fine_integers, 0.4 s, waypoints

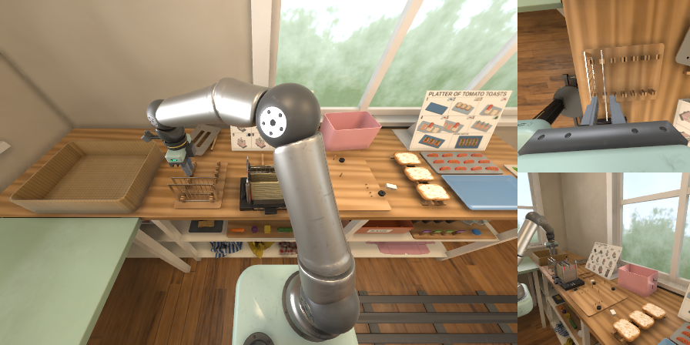R 425 403 1000, -1 0 -100, 100 1 -1, 20. Base. Camera 9 150 1480, 64 0 -77, 0 -100 0
42485,40283,100022,-22127,-22260,73,1975,0,0,0

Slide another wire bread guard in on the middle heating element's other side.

42723,40824,95601,-22257,-22207,-27,1975,1,-17,0
